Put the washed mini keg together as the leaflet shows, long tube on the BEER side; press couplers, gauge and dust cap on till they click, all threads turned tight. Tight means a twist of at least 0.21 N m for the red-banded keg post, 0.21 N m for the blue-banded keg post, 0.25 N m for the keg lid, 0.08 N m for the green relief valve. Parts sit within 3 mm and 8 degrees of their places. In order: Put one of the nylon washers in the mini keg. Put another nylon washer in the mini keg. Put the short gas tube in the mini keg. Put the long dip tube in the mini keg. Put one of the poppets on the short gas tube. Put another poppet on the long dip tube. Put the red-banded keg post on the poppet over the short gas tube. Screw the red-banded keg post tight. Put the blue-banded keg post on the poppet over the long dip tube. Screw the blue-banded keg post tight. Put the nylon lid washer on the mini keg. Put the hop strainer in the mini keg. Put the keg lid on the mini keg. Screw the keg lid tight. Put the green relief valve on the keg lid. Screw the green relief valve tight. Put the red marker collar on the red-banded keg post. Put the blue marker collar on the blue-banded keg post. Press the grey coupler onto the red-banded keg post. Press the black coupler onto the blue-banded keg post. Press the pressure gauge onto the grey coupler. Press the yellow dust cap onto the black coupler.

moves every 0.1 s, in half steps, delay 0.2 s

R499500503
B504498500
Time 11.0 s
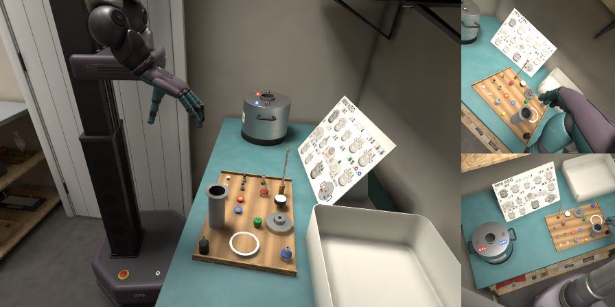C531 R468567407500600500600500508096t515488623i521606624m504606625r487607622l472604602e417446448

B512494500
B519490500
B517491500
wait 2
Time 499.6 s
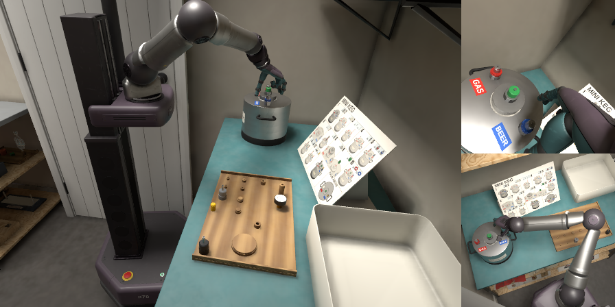C531 R543590536498600507592499538096t516488623i523605624m506606625r490540566l478539560e478516444

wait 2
R489492477500508500500t500517501i500488501m500488500e484496486
R476488452500518500500
R461494417498532501500t500515501i500487500m500488500
R449504391498540501500t500513500i500489500m500488500
R444516376497546499500t500514500i500488500m500488500
R441522371497548499500t500513500i500488500m500488500e404470458
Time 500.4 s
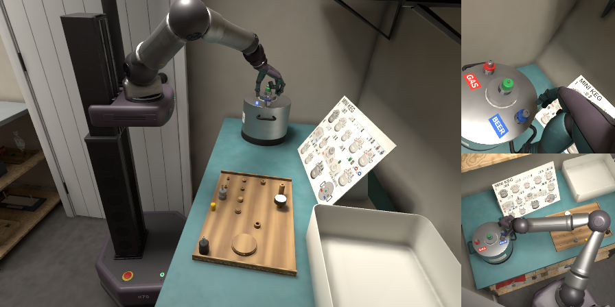C531 R540589528499600507596499528073t515505624i523592625m506593625r490540566l478539560e473514441

R438528370498548501500t500504500i500488500m500488500
R439532372496548502500t500502500i500495500m500493500
R439536372496548502500t500502500i500495500m500495500
R439538372496548502500m500497500e415490472
R439538372496548502500e417498472
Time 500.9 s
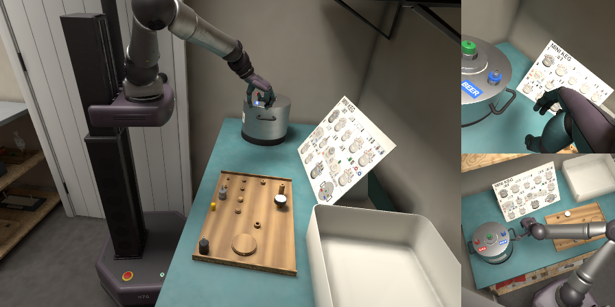C531 R529594502501600506600499496044t515517624i523576625m506576625r490540566l478539560e454507432

R440540373496548502500t501515497i500492499m500492498r500500498l500500498e421504474
R442542373496548502500t500506499i500497499m500497499r500499500l500500499e424506477
R441544375496548502500t499498500i500501500m500501500r500500501l501500500e430510479
R443546374496548502500e434514479
R442548377498548501500e438518479
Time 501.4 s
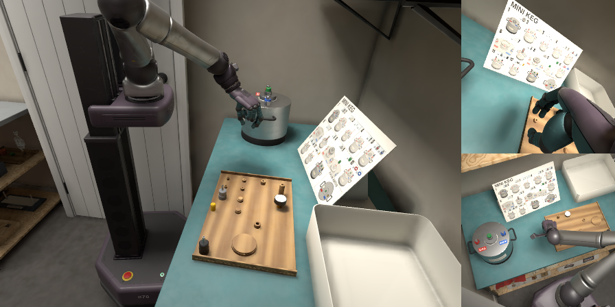C531 R517602477502600504593500464027t516527623i523569625m506570624r490540565l478539559e438507427

R444552376498548501500e443524479
R443556379496548502500e451528477
R446560380496548502500e457536476
R447564383497548504500e465542475
R450572393499548503500e474552470
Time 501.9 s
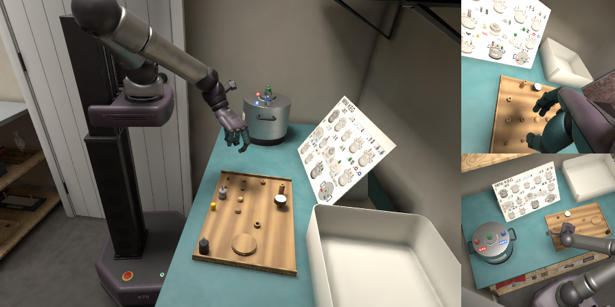C531 R506612452502600502576500435038t515520624i523573625m506573625r490540566l479539559e425511423

R456576406499544503500e487560469
R467574434498534501500e500564469
R480562459496524502500
R489542483
R497522495498506501500
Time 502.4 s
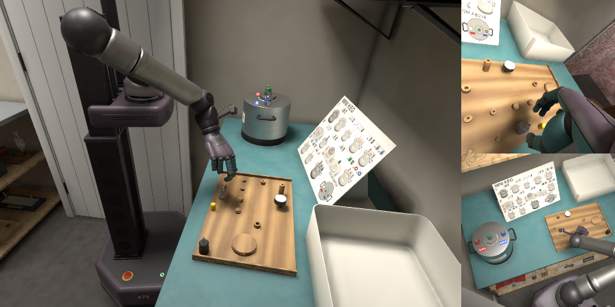C531 R498626432501600501554501416038t515520624i523573625m506573625r490540566l479539559e420521417

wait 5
R499498503
hold
hold
R502516504
R502532504
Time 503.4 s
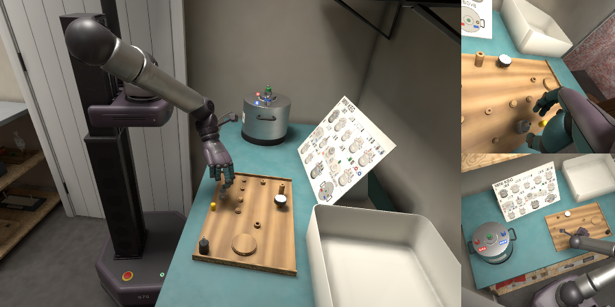C531 R497630431500600500551500414038t515520624i523573625m506573625r490540566l479539559e422525415

R502550504e518548482
R501554502e518554482
R501550502
R499542503
R499526503
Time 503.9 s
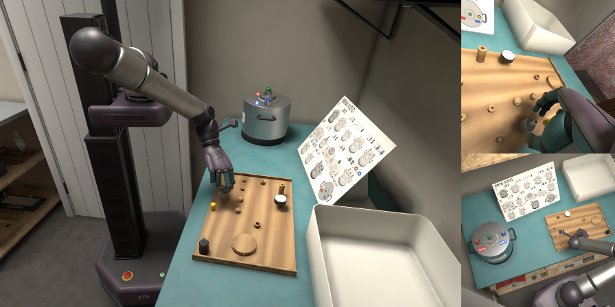C531 R498637431500600500551500414038t515520624i523573625m506573625r490540566l479539559e424531413

hold
hold
Rt500504500i500496500m500496500
R498500501
Rt500504500i500496500m500496500
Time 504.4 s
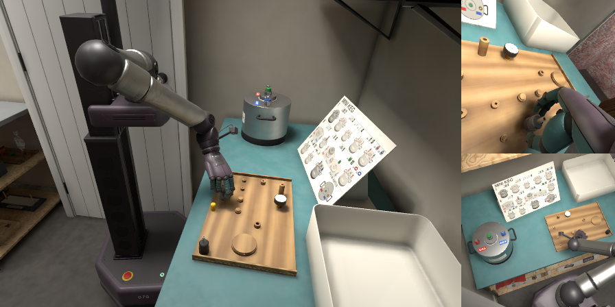C531 R498642431500600500551500414038t515520624i523573625m506573625r490540566l479539559e426536411

Rt500503500i500496500m500496500
Rt500503500i500496500m500496500
Rt500503500i500496500m500496500
Rt500503500i500496500m500496500
Rt500503500i500495500m500496500
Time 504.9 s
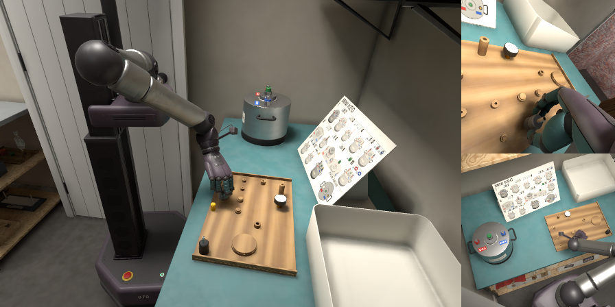C531 R498642431500600500551500414026t515525624i523566625m506567625r490540566l479539559e426536411

Rt500501500i500498500m500496500
Rm501500500
Rt501507498i500497499m500499499r500500499l500500499
Rt501514497i499494498m500496498r500500497l500500497
Rt502516496i499493498m499494498
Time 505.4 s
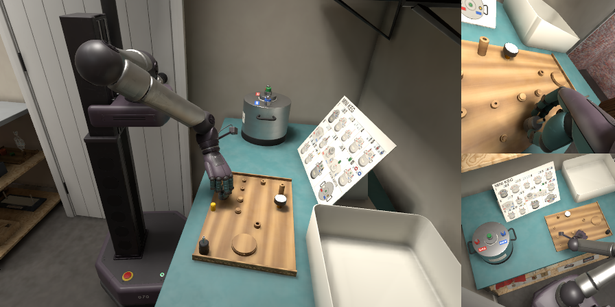C531 R498642431500600500551500414022t515526624i524563626m506563625r490540566l479539559e426536411

Rt501514496m500493497r500500497
Rt501514496i499491497m500492497r500500497l501501498
Rl501501498
Rr500500497l500501498
Rr500500497l500500498
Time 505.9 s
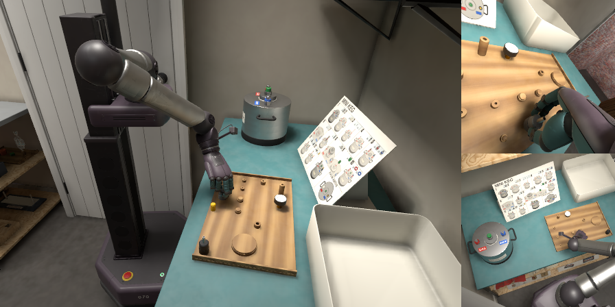C531 R498642431500600500551500414019t515529624i524563625m506563625r490540562l479539556e426536411

hold
Rt501515496r500501497l500501498e514482506
Re543448519
Re571418536
Rr499501499l500501499e589404550
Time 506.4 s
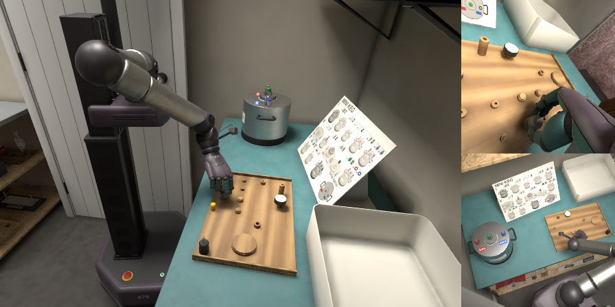C531 R498642431500600500551500414019t515529624i524562625m506563625r490540559l479540553e426536411

Re594406561
Re595412567
Rr500501499e593422572
Re592432575
Re590442579
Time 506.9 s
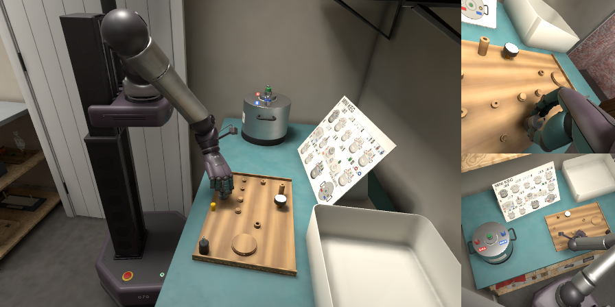C531 R498642431500600500551500414019t515529624i524562625m506562625r490542557l478542551e442519420

Re586450580
Re583458582
Re579466584
Re568474576
hold
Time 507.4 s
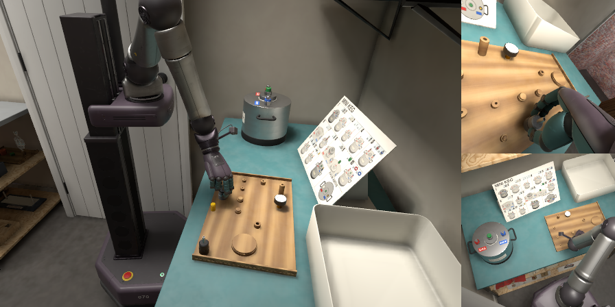C531 R498642431500600500551500414019t515529624i524562625m506563625r490542556l478542551e459507435

hold
hold
hold
hold
R498486501
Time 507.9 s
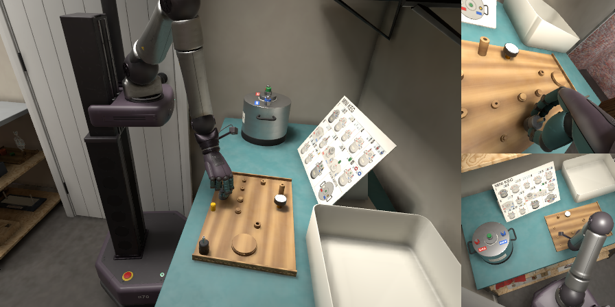C531 R498642431500600500551500414019t515529624i524562625m506562625r490542556l478542551e468504445

R495474504
R491460522500494500500
R488454544500490500500
R490446576500482500500
R500440600500476500500
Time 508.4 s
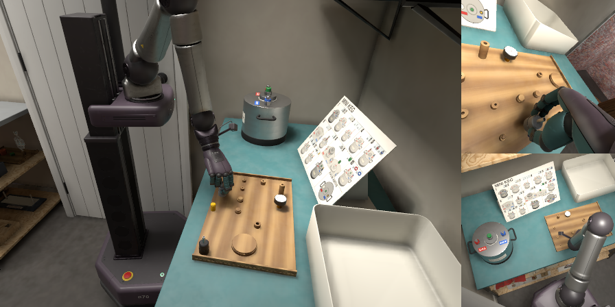C531 R497638433500600500552500414019t515529624i524562625m506563625r490542556l478542551e466501447

R511436617500472500500
R519438624500472500500
R522438627500472500500
R528440629500472500500
R529442628500470500500e466452590
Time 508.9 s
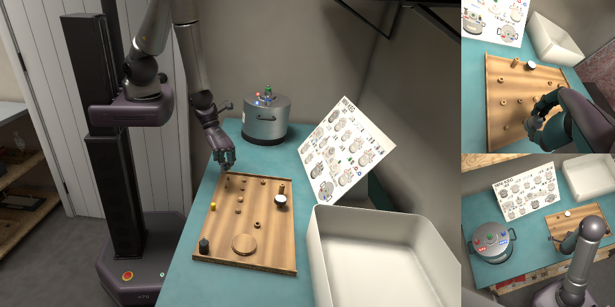C531 R499627453500600500565500424019t515529624i524562625m506563625r490542556l478542551e463490461

R532442629502470499500e461458584
R534444628502470499500e457462577
R536444627502470499500e457466572
R538444628500470500500e458474565
R538444628501470502500e461478552
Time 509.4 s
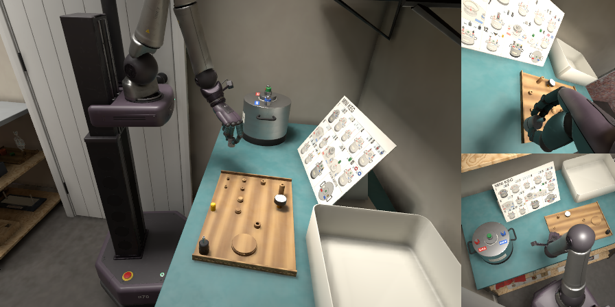C531 R505615479500600500579500438019t515529624i524562625m506562625r490542556l478542551e458481479

R540446627501472502500e467484543
R542446626503472501500
R542448626502470499500
R543448628502470499500
R545448627500470500500
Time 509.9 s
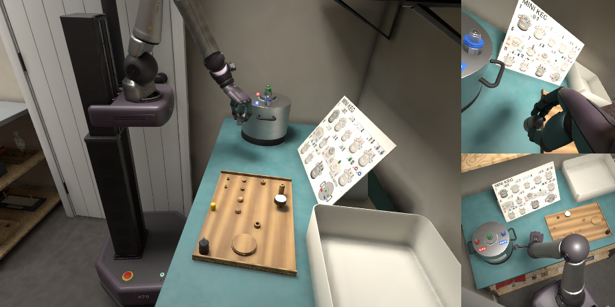C531 R513604504500600500589500455019t515529624i524562625m506562625r490542556l478542551e451476490

R546450626500472500500
R546450625500472500500
R546452626502470499500
R548450626502470499500t502515496i498492498
R552452624502470499500
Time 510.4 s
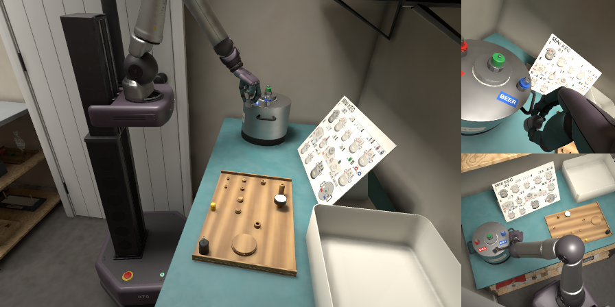C531 R522595530500600499597500474019t515529624i524562625m506562625r490542556l478542551e452477493

R554452623500470500500
R555454622500472500500
R558456623500472500500
R561460619502472499500
R564468609502472499500
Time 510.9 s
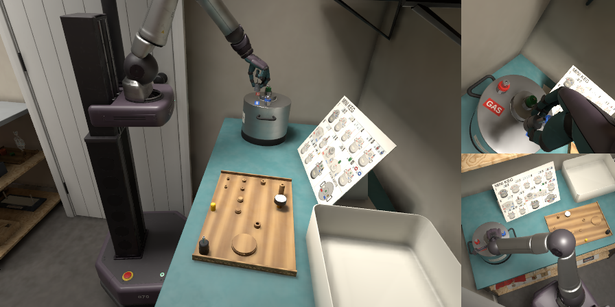C531 R533585555500600499600500494019t516529624i524563625m506562625r490542556l478542551e461481496

R565478595502474499500
R556498564502482499500
R540512536502488499500
R521516512
hold
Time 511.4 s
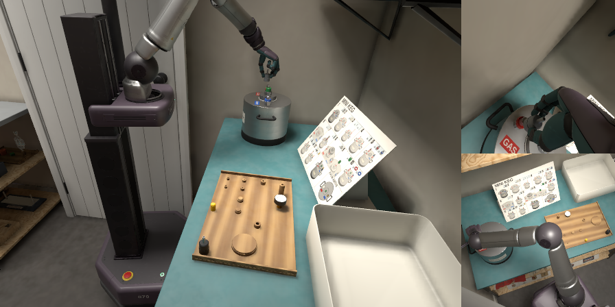C531 R545581575499600500599501511019t516529624i524563625m506562625r490542556l478542551e474489501

hold
hold
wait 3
R497496495
hold
Rt500515496
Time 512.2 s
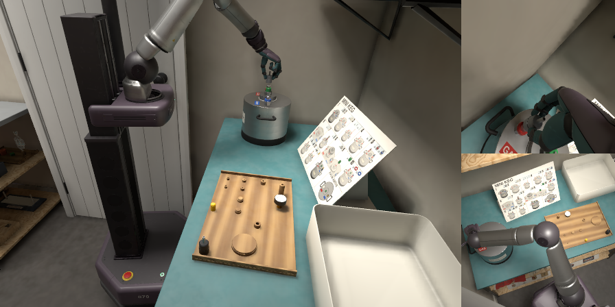C531 R547583576500600500599500513019t516529624i524563625m506562625r490542556l478542551e477492502

R498498496
hold
hold
R498500496
R498504496
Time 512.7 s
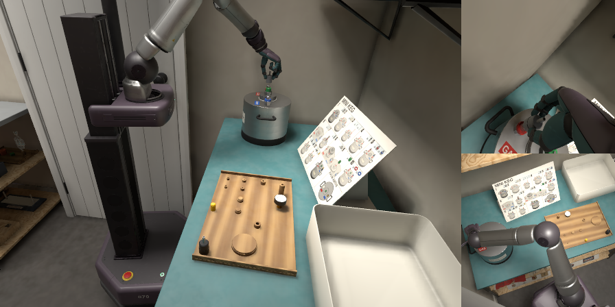C531 R547583575500600500599500513019t515529624i524563625m506562625r490542556l478542551e477491502

R498506496
R496508497
R496508497
R496508497
R498508496
R498510496
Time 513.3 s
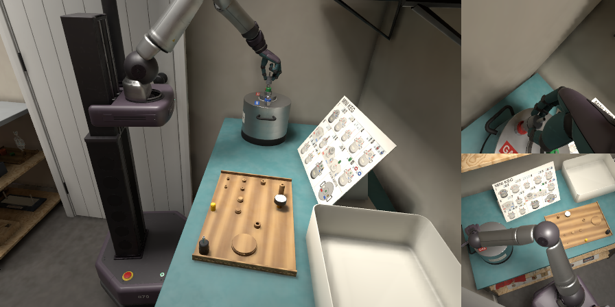C531 R547584575500600500599500513019t515529624i524563625m506562625r490542556l478542551e478492502

R498510496
R498510496
hold
hold
R497500499
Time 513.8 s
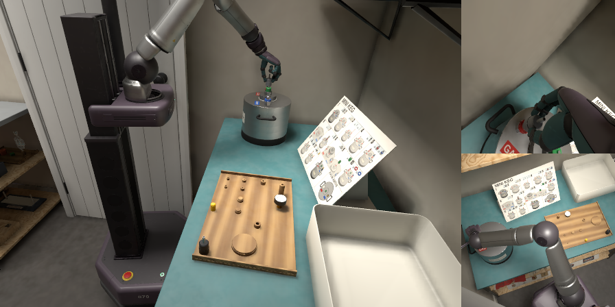C531 R547587575500600500599500513019t515529624i524563625m506562625r490542556l478542551e478492502

hold
hold
Rt500518494i499491497r500501500
R499504498t501524492i498488496m499489496
R499508498t502525491
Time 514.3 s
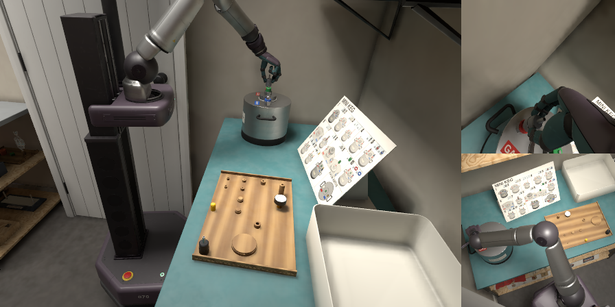C531 R547587575500600500599500513019t515529624i523562625m506562625r490542556l478542551e478492503

R499510498i498487496m499488495
R498510496
R498508496
R498510496
R498510496
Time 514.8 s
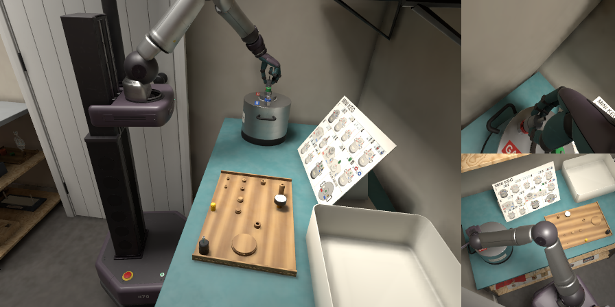C531 R547589575500600500599500513017t515530624i524562626m505562625r490543556l478542551e479493503

R498512496
R498514496
R498516496
R498520496500500500500
R498522496
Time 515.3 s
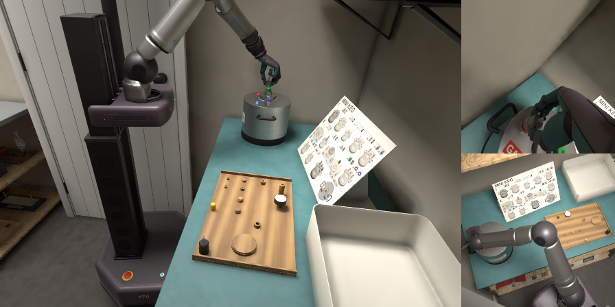C531 R547590575500600500599500513017t515530624i524562626m505562625r490543556l478542551e480493503

R498524496
hold
hold
hold
R498506496
R498494496
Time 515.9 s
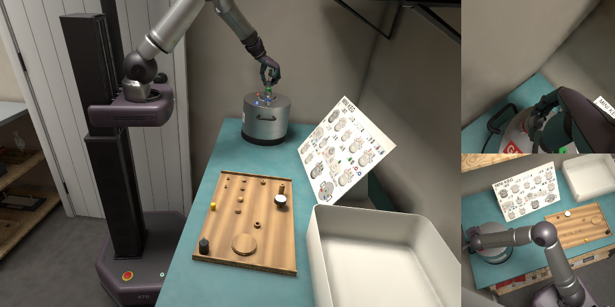C531 R547590575501600501599499513017t515529624i524561625m505562624r490543556l478542551e480494504

R498492496
hold
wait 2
Rt502519494i498490497m500491496
Rt501507499i499497499m500497499
Rt500499500i500501500m500501500
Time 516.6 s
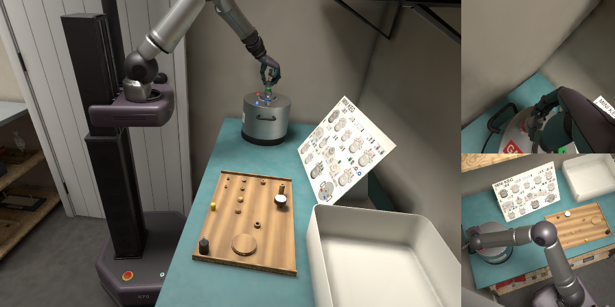C531 R547590575500600500599500513018t515529624i524562626m505562625r490543556l478542551e479493503

Rt500497500i500503500m500503500
R498496496t500495500i500505500m500505500
Rt500494500i500509500m500507500r500498503l501498502
Rt500496500i500507499m501506500r500499503l500499503
Rt500499500i500503500r500498507l501498505
Rr500500504l500499503
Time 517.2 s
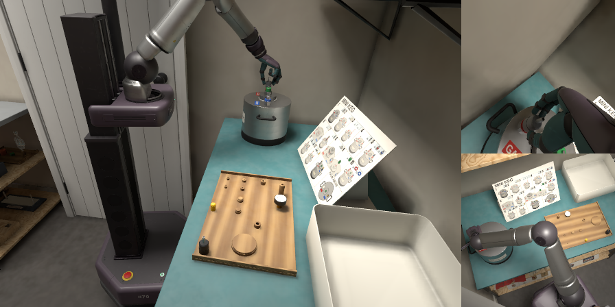C531 R547590575500600500599500513031t515523624i524570626m505569625r490542558l479541552e479493503

Rr500500504
Rr500500502l500500502
Rr500500502
Rr500500502
Rr500499501l500500502
Rr500499501
R498484496r500499501
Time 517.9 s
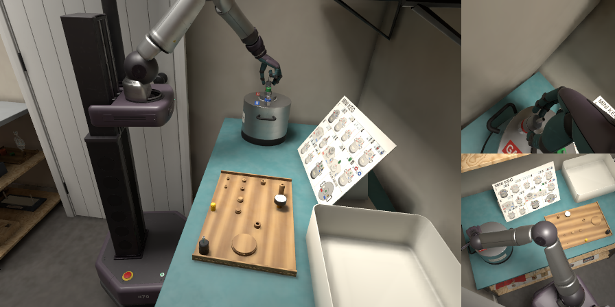C531 R547590575500600500599500513033t515523624i524571626m506571625r490541565l478540558e479493503

R498460496l501499501
R494440483500502500500t500497500i500502499m500502500
R485436456500508500500
R474450419500514500500t500498500i500502500m500502500
R463476389500520500500
R457500367500524500500
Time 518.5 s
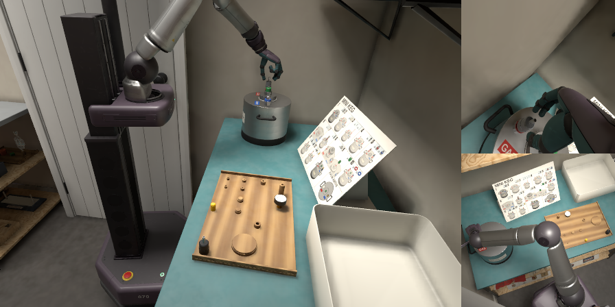C531 R547583573500600500599500512036t515521624i524572625m506572625r490540566l479539560e476490500

R453516358500526500500
R454522356500526500500
R454524356500526500500
R454526356500526500500
R453528354499526503500
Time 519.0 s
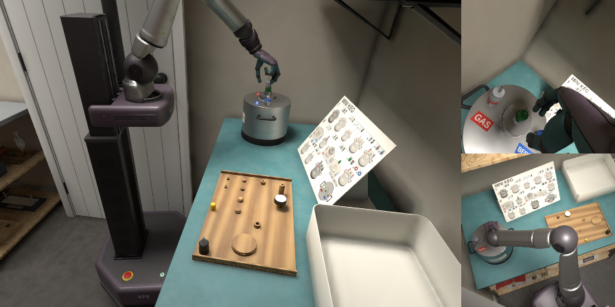C531 R539581549501600500600499496038t515520624i524573626m506573625r490540566l479539560e461481492

R453528354499528503500
R452530356501528502500
R452530356500526500500
R453530358500526500500
R453530358500526500500
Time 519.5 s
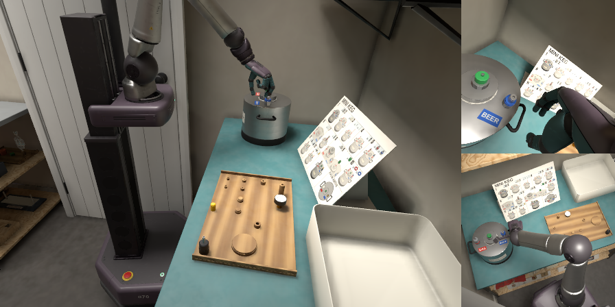C531 R531587520500600500598500478038t515520624i524573626m506573625r490540566l479539560e448476488

R453532358500526500500
R453532358498526501500
R453534358498526501500
R455534357498528501500
R455534357500528500500
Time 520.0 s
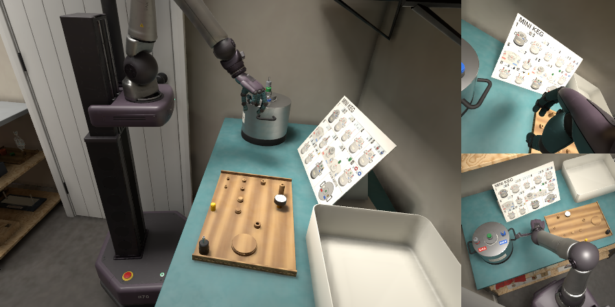C531 R522593492501600501592500461038t515520624i524573626m506573625r490540566l479539560e440474487

R453534358500526500500
R453534358500526500500
R453536358500526500500
R453538358500526500500
R454536360498526501500
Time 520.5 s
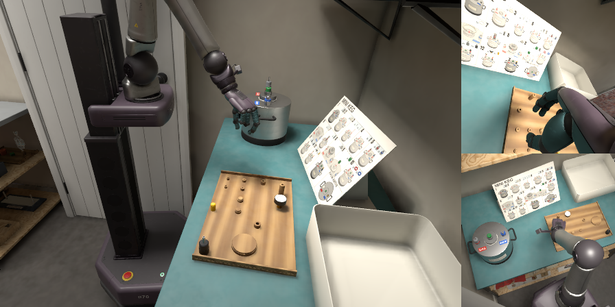C531 R514600464500600500584500445038t515520624i524573626m506573625r490540566l479539560e441475482

R454536360498526501500
R456536359497528499500
R454538360499528498500e494534407
R454538360499526498500e491538409
R454540360500526500500e491540413
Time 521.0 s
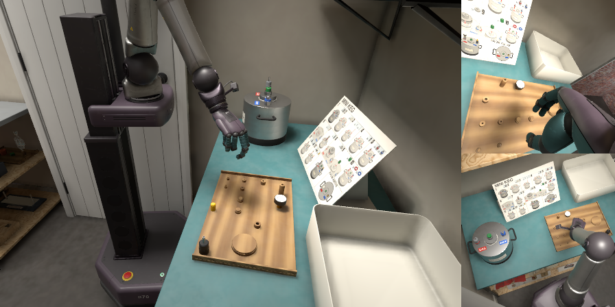C531 R505608436500600500572500431038t515520624i524573626m506573625r490540566l479539560e443479468

R454540360498526501500e494542419
R455542362498526501500
R455542362498526501500
R455544362500528500500
R456546365500526500500
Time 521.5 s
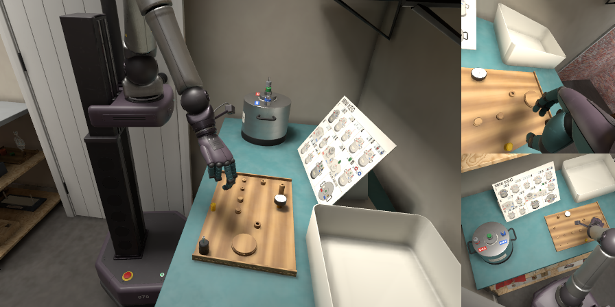C531 R496616407500600500558500419038t515520624i524573626m506573625r490540566l479539560e442487450

R460548373497526499500
R465548392497522499500
R474546424497516499500
R482536455498510501500
R493522481
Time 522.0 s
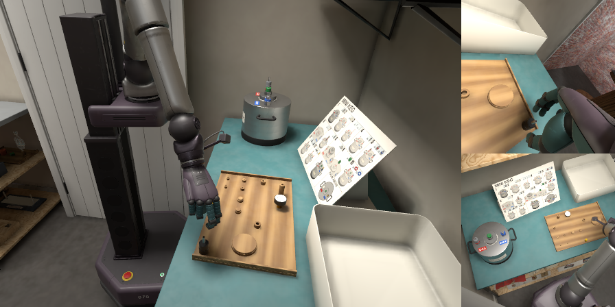C531 R488625381500600500543500410038t515520624i524573626m506573625r490540566l479539560e444497437

hold
R498502501
hold
hold
hold
